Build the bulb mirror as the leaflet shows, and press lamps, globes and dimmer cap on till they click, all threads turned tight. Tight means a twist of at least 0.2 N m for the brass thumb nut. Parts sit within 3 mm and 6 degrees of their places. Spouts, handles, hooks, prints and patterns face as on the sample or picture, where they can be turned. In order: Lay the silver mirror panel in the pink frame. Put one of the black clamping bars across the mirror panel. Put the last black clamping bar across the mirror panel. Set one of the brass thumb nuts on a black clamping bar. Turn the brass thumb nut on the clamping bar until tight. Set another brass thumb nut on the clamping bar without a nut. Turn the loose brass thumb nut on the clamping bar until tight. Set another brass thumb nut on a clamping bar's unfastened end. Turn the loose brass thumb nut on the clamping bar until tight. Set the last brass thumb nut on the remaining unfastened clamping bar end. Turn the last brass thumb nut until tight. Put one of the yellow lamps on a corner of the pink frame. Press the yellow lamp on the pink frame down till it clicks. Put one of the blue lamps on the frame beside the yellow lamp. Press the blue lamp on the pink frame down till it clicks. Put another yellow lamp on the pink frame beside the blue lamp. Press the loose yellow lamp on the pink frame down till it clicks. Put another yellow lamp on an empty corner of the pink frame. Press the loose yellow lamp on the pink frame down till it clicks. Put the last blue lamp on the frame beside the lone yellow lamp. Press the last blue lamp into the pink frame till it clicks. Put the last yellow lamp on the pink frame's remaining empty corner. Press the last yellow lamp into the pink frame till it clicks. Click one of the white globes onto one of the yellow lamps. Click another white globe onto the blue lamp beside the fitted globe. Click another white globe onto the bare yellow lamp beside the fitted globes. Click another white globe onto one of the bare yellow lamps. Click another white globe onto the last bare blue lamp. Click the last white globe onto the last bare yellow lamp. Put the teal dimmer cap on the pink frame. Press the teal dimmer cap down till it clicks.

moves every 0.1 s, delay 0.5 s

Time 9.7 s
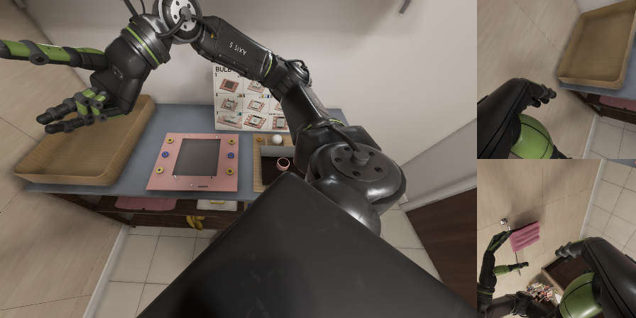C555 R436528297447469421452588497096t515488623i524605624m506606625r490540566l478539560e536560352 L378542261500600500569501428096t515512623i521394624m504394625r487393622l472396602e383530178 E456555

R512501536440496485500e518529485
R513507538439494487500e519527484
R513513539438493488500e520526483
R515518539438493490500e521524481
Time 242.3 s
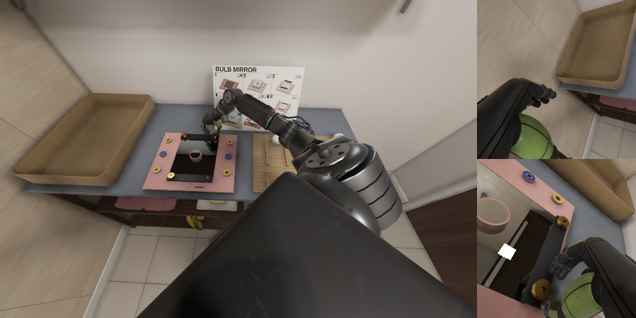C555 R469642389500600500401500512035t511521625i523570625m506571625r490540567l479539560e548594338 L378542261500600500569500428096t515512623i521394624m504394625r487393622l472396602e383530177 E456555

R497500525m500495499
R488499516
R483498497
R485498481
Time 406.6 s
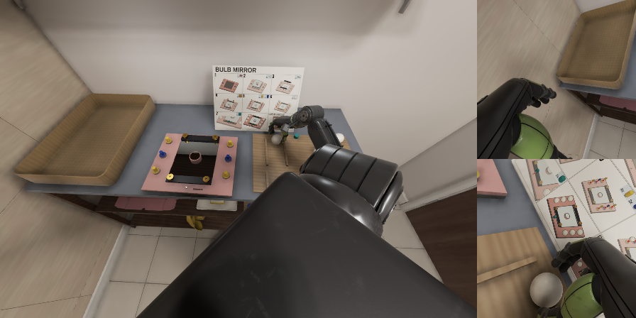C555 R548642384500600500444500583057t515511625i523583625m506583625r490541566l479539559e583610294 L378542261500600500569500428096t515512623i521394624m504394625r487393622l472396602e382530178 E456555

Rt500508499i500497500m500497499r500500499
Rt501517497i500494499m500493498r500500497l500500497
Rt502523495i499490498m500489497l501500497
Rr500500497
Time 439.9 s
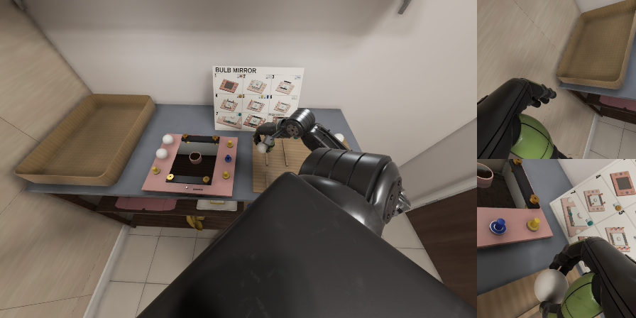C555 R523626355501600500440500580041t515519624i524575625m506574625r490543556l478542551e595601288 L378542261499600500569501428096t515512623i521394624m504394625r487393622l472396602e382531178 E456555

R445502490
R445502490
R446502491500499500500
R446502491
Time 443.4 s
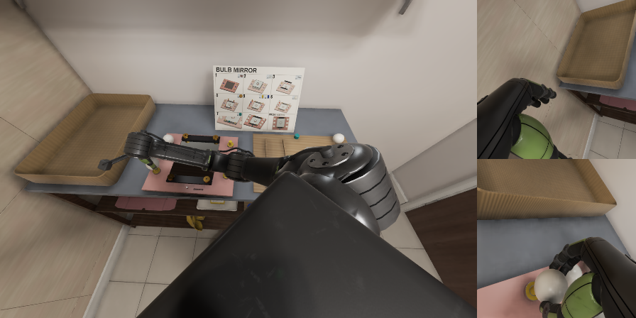C555 R414633340500600500440500580041t515519624i524575625m506574625r490543556l478542551e503606317 L378542261500600500569500428096t515512623i521394624m504394625r487393622l472396602e383531178 E456555

R502504500
R501504500
Rt503520496m500490497
hold
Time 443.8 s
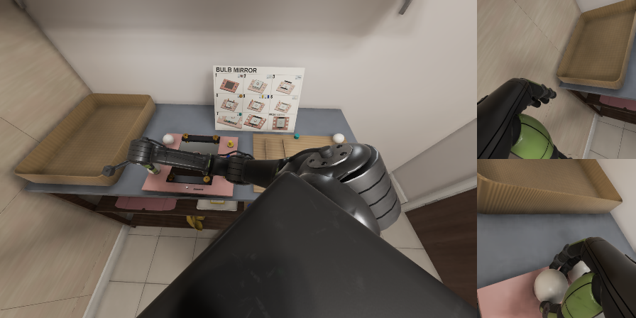C555 R413639339501600500440500580041t515519624i524575625m506574625r490543556l478542551e503607315 L378542261500600500569500428096t515512623i521394624m504394625r487393622l472396602e383531178 E456555

hold
R502500499t504532491i498482496m499484495r499500501
R502502499t505543483i497476493m499479492
R502504499t505543483
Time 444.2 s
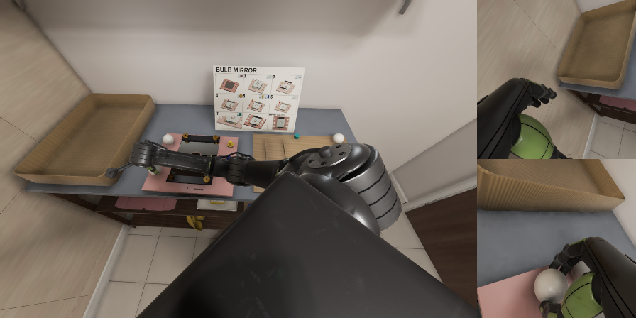C555 R413642339500600500440500580041t515519624i524575625m506574625r490543556l478542551e504608315 L378542261500600500569500428096t515512623i521394624m504394625r487393622l472396602e383531178 E456555

R502506500t505544482i497474493m500478492r500501500
R501509500i498474493
R501511500
R502513500
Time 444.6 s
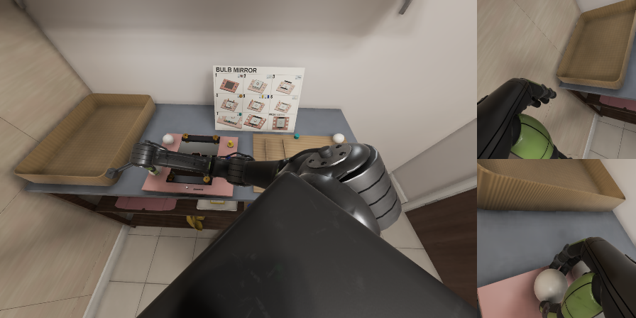C555 R413642339500600500440500580041t515519624i524575625m506574625r490543556l478542551e504608314 L378542261500600500569500428096t515512623i521394624m504394625r487393622l472396602e383531178 E456555

R502515500
R502518499
R503520499
R503521499
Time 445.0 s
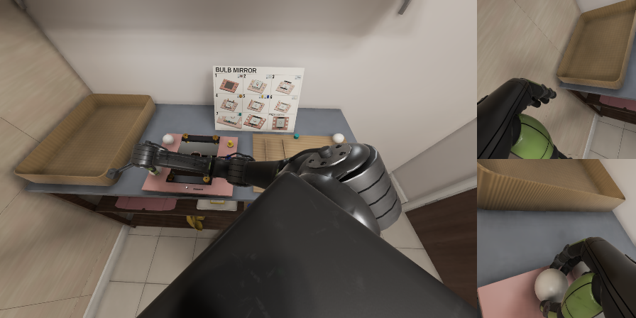C555 R413643339500600500440499580039t515520624i523575625m505573625r490543556l478542551e503608315 L378542261500600500569501428096t515512623i521394624m504394625r487393622l472396602e383531178 E456555

R503523499
R500500501500500500500
hold
hold
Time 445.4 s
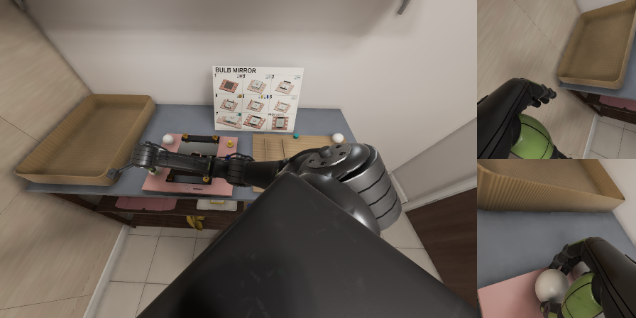C555 R412643340499600501440499580039t514519624i525573625m505573624r490543556l478542551e502608315 L378542261499600501569501428096t515512623i521394624m504394625r487393622l472396602e382531179 E456555

Rt506547481i497480494
hold
hold
R500500501t503530492i498487497m501488496
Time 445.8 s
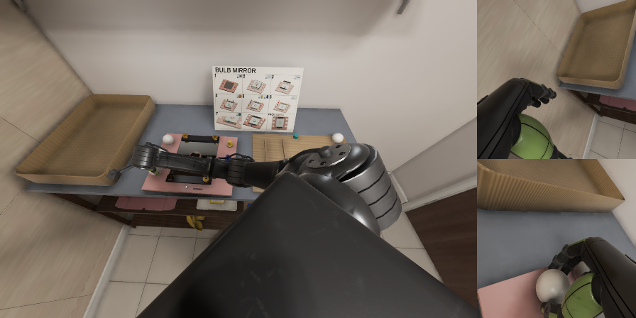C555 R412643340499600501440498580039t514519624i525573625m505573624r490543556l478542551e503609315 L378542261499600500569501428096t515512623i521394624m504394625r487393622l472396602e382531179 E456555

R500499500t500505500i499498500m500498500
Rt500498500i500502500m500502500
Rt500497500i500504500m500504500
R501499500t501493499i500508500m500508500r500499501l500499501
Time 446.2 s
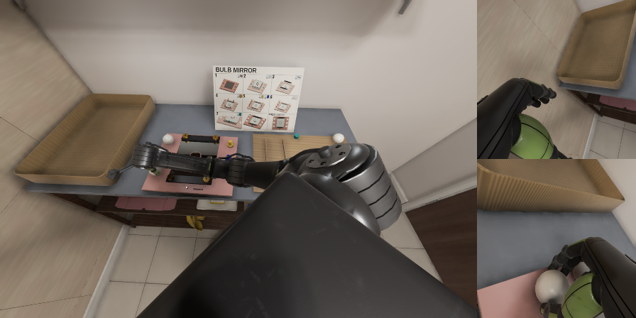C555 R412643339499600501440498580039t514518624i525571625m505572624r490543556l478542551e503609314 L378542261500600500569501428096t515512623i521394624m504394625r487393622l472396602e383531178 E456555

Rt502493500i499510500m501512501r500500503l501498504
Rt502496500i499507500m501507501r500499504l500499503
Rt501500500i499503500m501502501r500499503l501498505
Rt500502500r500497504l500500503
Rt500502500r500498504l500500503
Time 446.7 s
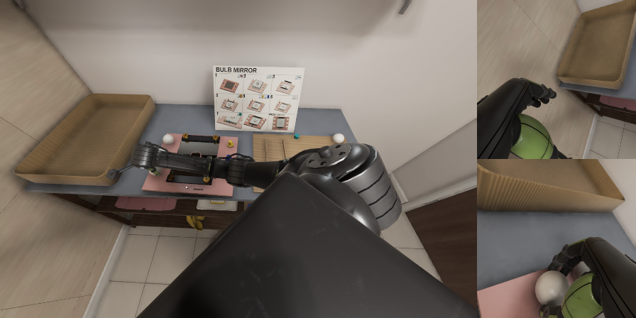C555 R412643339499600501440498580045t513514624i525573625m505574624r490543556l478542551e504609314 L378542261500600500569500428096t515512623i521394624m504394625r487393622l472396602e383531178 E456555

Rt500502500l500500502
Rr500500502
Rr500500502l501500501
Rr500500502l501500501
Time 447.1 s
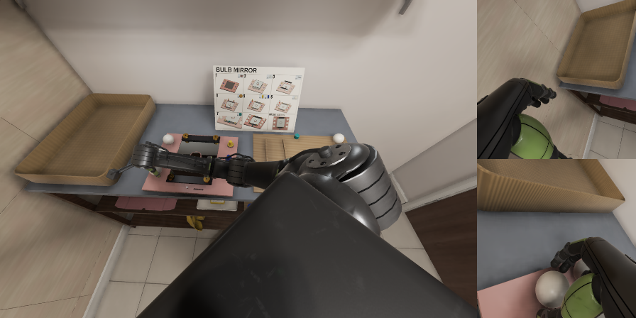C555 R413643339499600501440498580059t515509624i524582625m506583625r490542560l478540555e504609314 L378542261500600500569500428096t515512623i521394624m504394625r487393622l472396602e383531178 E456555

R502495500
R502488500l500499501
R506481501
R515476502
R528479504t500499500i500501500m500502500
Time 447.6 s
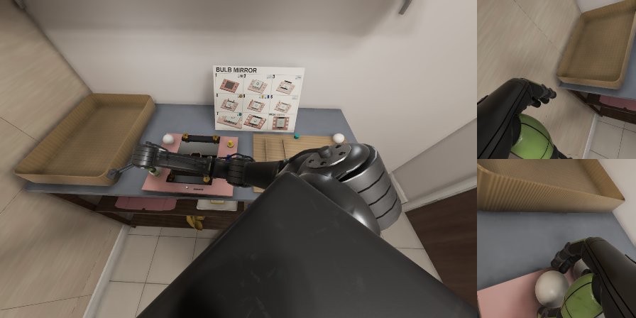C555 R413643339499600501440498580056t515511624i524582625m506582625r490540565l478540558e504609314 L378542261500600500569500428096t515512623i521394624m504394625r487393622l472396602e383531178 E456555

R543487506
R552493506
R555496507e547506510
R556497507499500499500e550503510
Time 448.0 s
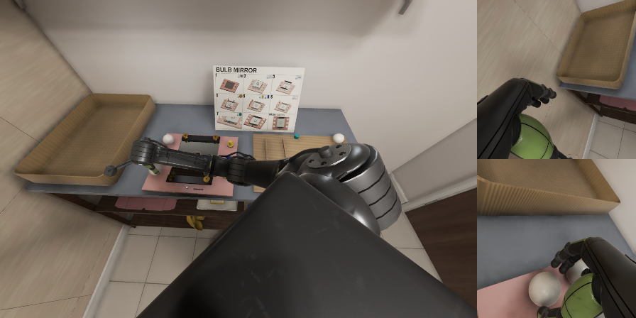C555 R414638339498600501440498580056t515511624i524582625m506582625r490540566l478539559e504608315 L378542261500600500569500428096t515512623i521394624m504394625r487393622l472396602e383531178 E456555

R556497507
R556497507
R556497507
R556497507
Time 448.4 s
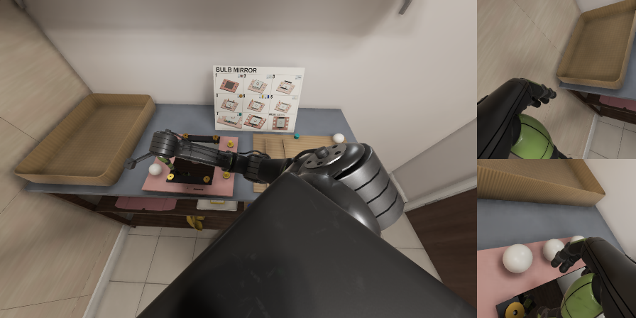C555 R433632342498600501440498580058t515510624i524583625m506584625r490540566l478539559e518611319 L378542261500600500569500428096t515512623i521394624m504394625r487393622l472396602e383531178 E456555

R557497508499501500500
R557497508
R556497507
R553497506e559463495
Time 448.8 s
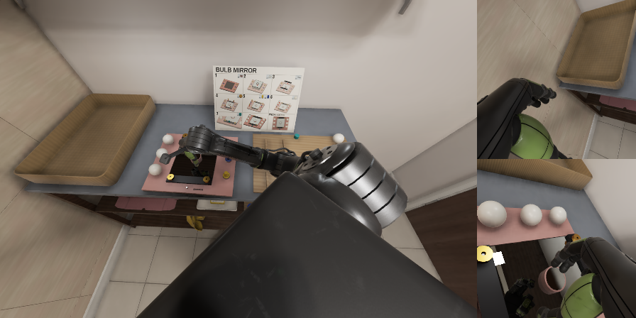C555 R457631344499600501440499580058t515510624i524583625m506584625r490540566l478539559e541612322 L378542261500600500569500428096t515512623i521394624m504394625r487393622l472396602e383531178 E456555

R548497506e553456496
R544497505e547452494
R541497504e538468481
R541498504e530491464
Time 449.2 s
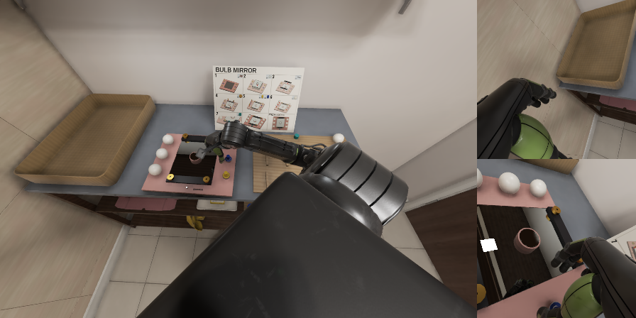C555 R481630347499600500440499580058t515510624i524583625m506584625r490540566l478539559e567605320 L378542261500600500569500428096t515512623i521394624m504394625r487393622l472396602e383531178 E456555

R545499504e527499455
R551500505501501499500
R556501506e522495448
R557501507e512505446
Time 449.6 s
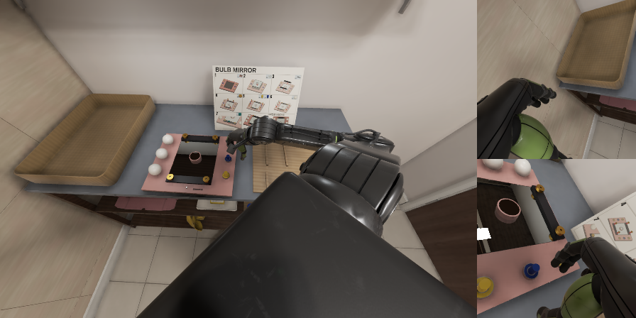C555 R501629350499600500439499580058t515510624i524583625m506584625r490540566l478539559e591587318 L378542261500600500569500428096t515512623i521394624m504394625r487393622l472396602e382531178 E456555

R558502507500501499500e502515447
R556503506e494520454
R555503505e489522462
R554503505e488519473
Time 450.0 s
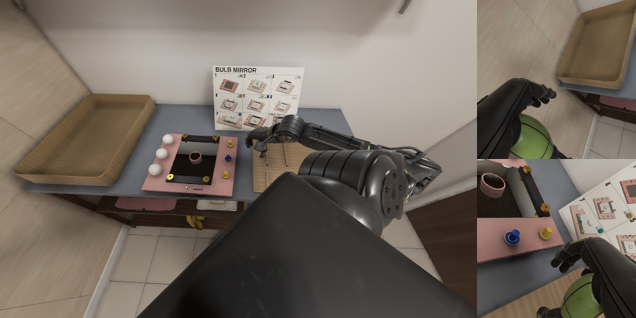C555 R521629352499600500440499580058t515510624i524583625m506584625r490540566l478539559e603583299 L378542261500600500569500428096t515512623i521394624m504394625r487393622l472396602e382531178 E456555

R555504506e488516482
R554504506e493509490
R554503505e500499495
R555503505e505493499
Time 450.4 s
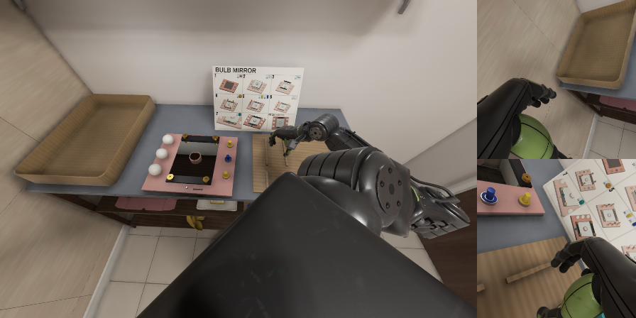C555 R546630355499600500440499580058t515510624i524583625m506584625r490540566l478539559e605588277 L378542261500600500569501428096t515512623i521394624m504394625r487393622l472396602e382531178 E456555

R555503506e503496505
R555503506499500499500e498504510
R553502506e500501514
R552503506
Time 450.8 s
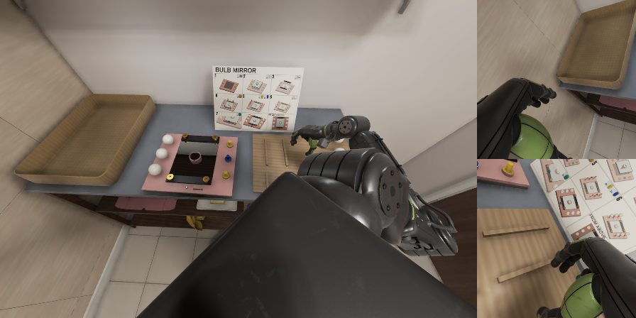C555 R570631358499600500440499580058t515510624i524583625m506584625r490540566l478539559e600595267 L378542261500600500569501428096t515512623i521394624m504394625r487393622l472396602e382531178 E456555

R549504505
R542505504
R532506503
R519505502
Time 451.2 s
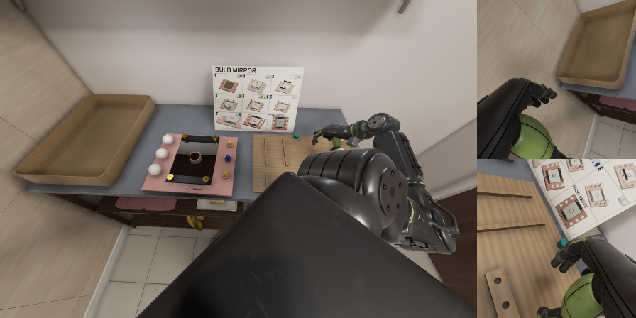C555 R594633360499600500440500580058t515510624i524583625m506584625r490540566l478539559e601594269 L378542261499600500569501428096t515512623i521394624m504394625r487393622l472396602e382531178 E456555

R509502501
R502500500
R500499499500500499500
R499499499
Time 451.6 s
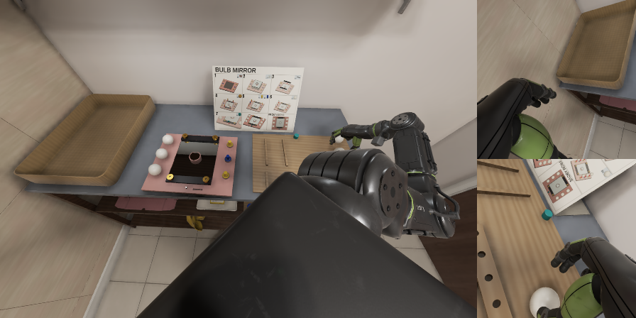C555 R614635363499600500440500580058t515510624i524583625m506584625r490540566l478539559e603591276 L377542261499600500569501428096t515512623i521394624m504394625r487393622l472396602e382531178 E456555

hold
hold
hold
R498499499
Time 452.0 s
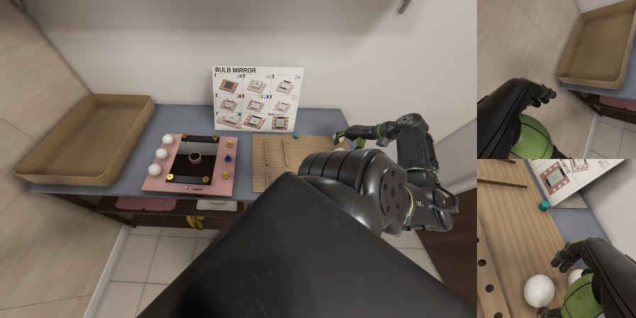C555 R618636363499600500440500580058t515510624i524583625m506584625r490540566l478539559e603590279 L377542261499600500569501428096t515512623i521394624m504394625r487393622l472396602e382531178 E456555

R497499499
hold
R498499499
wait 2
R500504500
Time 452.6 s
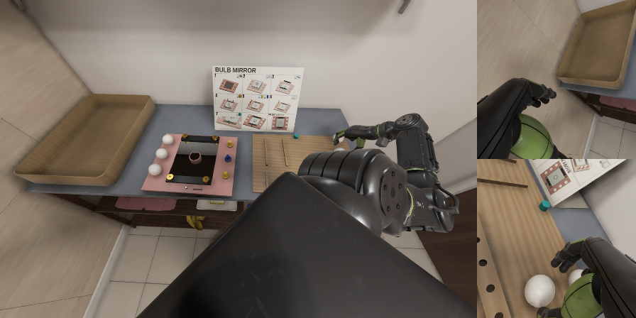C555 R618636363500600500440500580058t515510624i524583625m506584625r490540566l478539559e603590279 L377542261499600500569501428096t515512623i521394624m504394625r487393622l472396602e382531178 E456555

R499510501
R499514501
R499516500t500506500i500495500m500495500
R499513499
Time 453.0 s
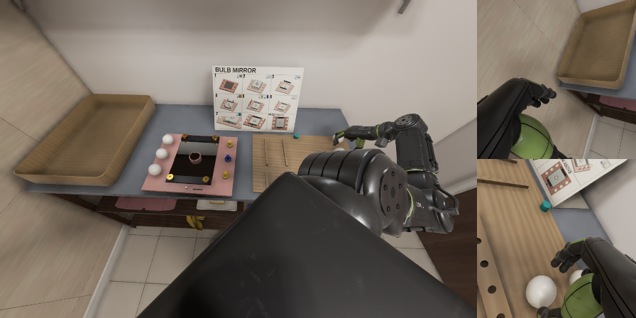C555 R618636363500600500440500580058t515510624i524583625m506584625r490540566l478539559e603591278 L378542261499600500569501428096t515512623i521394624m504394625r487393622l472396602e382531178 E456555

R500507499i500495500m500495500
Rt500504500i500495500m500495500
R499499500t500504500i500495500m500495500
Ri500495500m500495500
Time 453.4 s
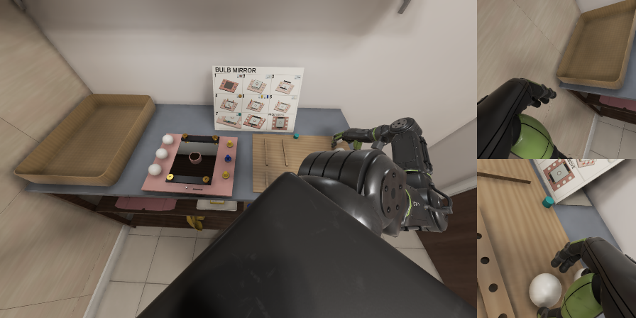C555 R618641363500600500440500580058t515510624i524583625m506584625r490540566l478539559e602592279 L378542261499600500569501428096t515512623i521394624m504394625r487393622l472396602e382531178 E456555

Rt500499500i500501500m500495500
Rt500505500i499498500m500498499
Rt501514498i499494499m500495498r500501498l501500498
Rt502523496i499489498m500492497r500500497
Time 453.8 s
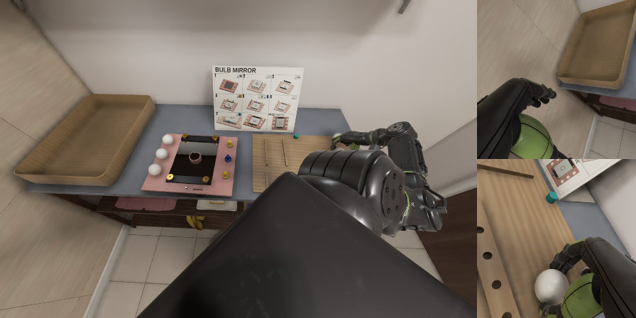C555 R618645363500600500440500580045t515517624i524577625m506577625r490540566l478539559e601593280 L377542261499600500569501428096t515512623i521394624m504394625r487393622l472396602e382531178 E456555

Rm500490497l501501497
Rt501522495i499488498m500489497r500500497
Rr500500497l501500498
Rr500500497l500500498
R499498500r500500497l500500498
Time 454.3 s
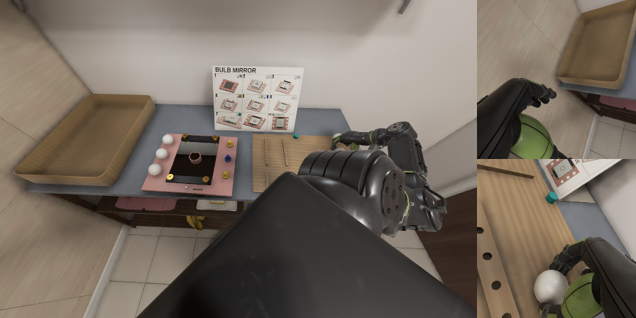C555 R618644363500600500440500580043t515517624i524575625m506574625r490540566l478539559e601593280 L377542261499600500569501428096t515512623i521394624m504394625r487393622l472396602e382531178 E456555

R496496500
R492491501r500501497l500501498
R483485502
R473479503
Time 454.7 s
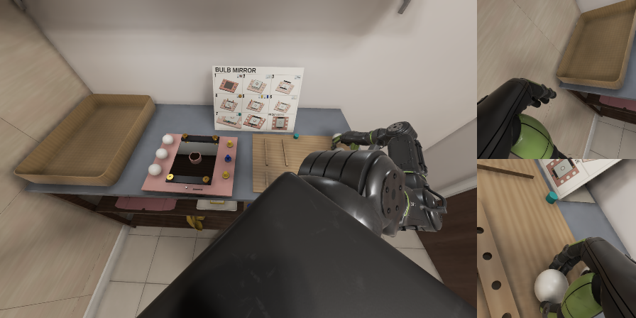C555 R618644363500600500440500580041t515519624i524575625m506574625r490540561l479540556e601593280 L377542261499600500569501428096t515512623i521394624m504394625r487393622l472396602e382531178 E456555

R465476503t502522495r500501498l500501498
R462475504
R458478505
R456482505501499500500r499502499
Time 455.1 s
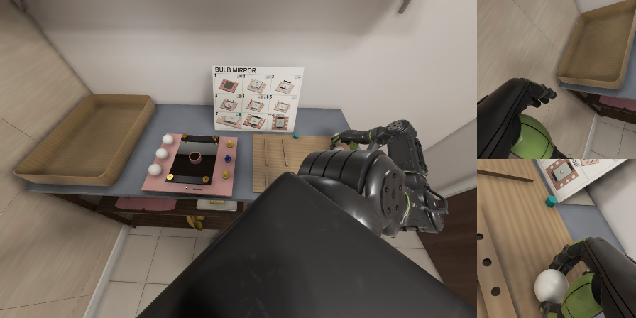C555 R615642364500600500440500580041t515519624i524575625m506574625r490540558l478540553e601593279 L377542261499600500569501428096t515512623i521394624m504394625r487393622l472396602e382531178 E456555

R452487505
R449490505
R447492506
R448493506
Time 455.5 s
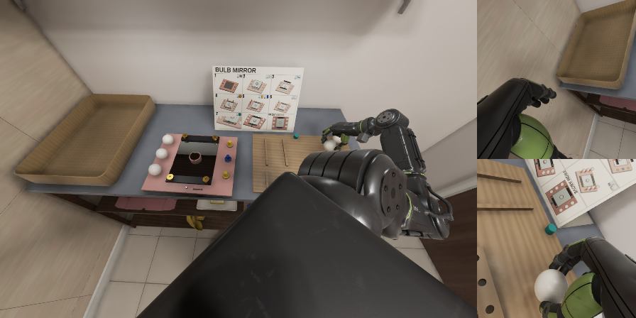C555 R600632365500600500440501580041t515519624i524575625m506574625r490541556l478542551e602593276 L378542261499600500569501428096t515512623i521394624m504394625r487393622l472396602e382531178 E456555

R447493506500499501500
R447493506
R448496506e496500523
R448499505
